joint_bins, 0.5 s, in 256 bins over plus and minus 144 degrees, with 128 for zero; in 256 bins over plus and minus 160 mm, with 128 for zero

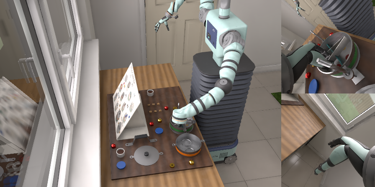R joints 17 138 -44 136 71 -13 63, 333 -417 1059, 0 0 -100, 100 0 0, 81, tips 13 -10 103, 18 89 104, 3 90 105. L joints 35 62 -39 50 150 -107 -80, 414 460 845, -3 -7 -100, 8 99 -7, 0, tips 13 -34 105, 21 -45 106, 6 -44 106. Torso joints 303. Base. Camera 742 1561 1954, -8 -79 -61, -99 14 -4

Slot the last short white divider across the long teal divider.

128 128 128 128 128 128 128 255 128 128 128 128 128 128 128 128 128 126 130 130 132 127 131 126 0 128 128 128 128 128 128 128 128 128 128 128 128 128
